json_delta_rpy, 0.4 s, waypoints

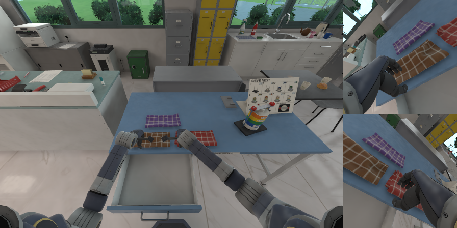R 555 -53 893, 3 0 -100, 100 0 3, 45, tips 15 17 124, 21 77 125, 4 77 125, -13 77 122, -28 79 110. L 550 187 893, 3 0 -100, -100 -1 -3, 45, tips 15 -17 124, 21 -77 125, 4 -77 125, -13 -77 121, -27 -80 109. Base. Head 0 44. Camera 117 1 1562, 72 0 -70, 0 -100 0

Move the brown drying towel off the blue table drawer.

{"right": {"position": {"x": -0.3, "y": 0.9, "z": 0.2}, "grip": 0.47, "thumb": {"thumb_x": 0.1, "thumb_y": -0.1, "thumb_z": 0.0}, "index": {"index_x": -0.1, "index_y": -0.2, "index_z": 0.0}, "middle": {"middle_x": 0.1, "middle_y": -0.4, "middle_z": -0.1}, "ring": {"ring_x": 0.0, "ring_y": -0.1, "ring_z": 0.0}, "little": {"little_x": 0.1, "little_y": 0.0, "little_z": 0.0}}, "left": {"position": {"x": -0.6, "y": 0.7, "z": 0.3}, "thumb": {"thumb_x": -0.4, "thumb_y": -0.5, "thumb_z": 0.0}, "index": {"index_x": 0.0, "index_y": 0.8, "index_z": 0.0}, "ring": {"ring_x": 0.0, "ring_y": -0.2, "ring_z": 0.0}, "little": {"little_x": -0.1, "little_y": -0.1, "little_z": 0.0}}, "base": {"forward": 1.2, "left": 80.2, "turn_left": 0.0}}
